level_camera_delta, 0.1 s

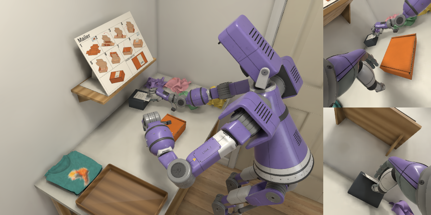R -71 1016 1327, -77 57 30, -53 -82 22, 22, tips 15 29 125, 21 66 125, 4 65 125, -13 66 122. L -49 954 931, 0 100 0, 24 0 -97, 60, tips 15 -9 124, 21 -85 125, 4 -84 126, -12 -85 122. Base. Camera 1875, 0 64 77, 100 -1 0

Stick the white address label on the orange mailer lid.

R498500501500500500500i500500500m500500501 L500500500500500500501t500500500r500500500 B500500500
